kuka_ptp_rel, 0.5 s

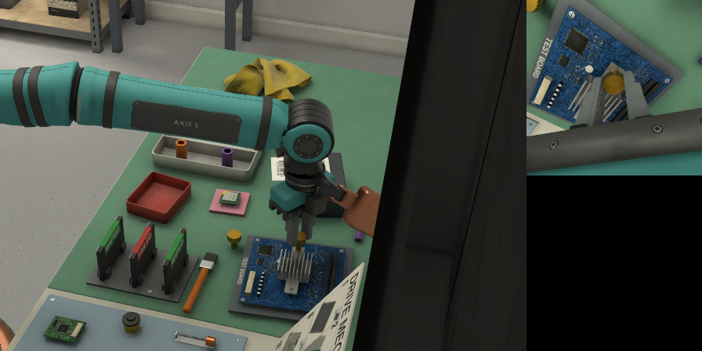R joints -16 21 77 0 82 51, 840 222 65, 0 0 -100, 57 82 0, 24. Camera 1078 -896 1056, -21 77 -60, 96 29 3

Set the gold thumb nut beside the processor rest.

PTP_REL {A1 -0.02, A2 -0.03, A3 0.04, A4 0.02, A5 -0.18, A6 -59.77}
GRIP(0.0)
